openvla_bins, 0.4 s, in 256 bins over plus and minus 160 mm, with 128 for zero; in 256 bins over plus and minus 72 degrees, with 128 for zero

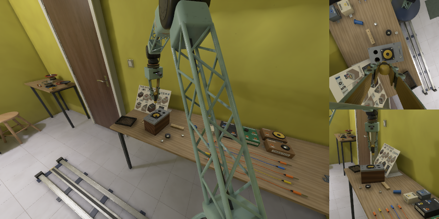R -82 -113 941, 0 84 54, -83 30 -47, 30. Base. Head -24 32. Camera 722, 0 -84 -54

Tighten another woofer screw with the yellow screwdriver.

128 122 124 128 127 127 32 128 128 128 128 128
